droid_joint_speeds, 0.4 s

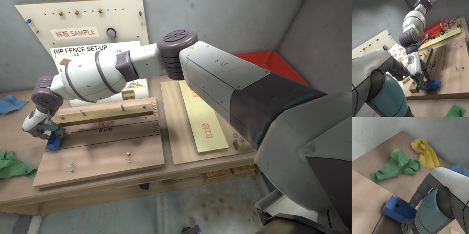R joints 94 7 -100 79 79 -40 3, 674 284 74, 1 1 -100, 31 95 1, 12, tips 22 37 153, 23 81 155, 9 56 78. L joints 44 54 0 78 108 -98 -70, 635 513 240, 9 -33 -94, -22 91 -35, 119, tips 21 14 152, 30 -130 154, 6 -130 154. Torso joints 529. Base. Head -27 54. Camera 143 -34 655, 53 -27 -81, -46 -89 0

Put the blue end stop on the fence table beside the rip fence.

[-0.02, 0.00, 0.00, -0.01, -0.02, 0.02, 0.00, 1.00, -0.003, -0.023, 0.006, -0.004, 0.025, 0.009, 0.000, 0.000, 0.000, 0.00, 0.00, 0.00, 0.00, 0.00, 0.00, 0.00, 0.00, 0.000, 0.000, 0.000, 0.000, 0.000, 0.000, 0.000, 0.000, 0.000, 0.000, 0.000, 0.000, 0.000, 0.00, 0.00]
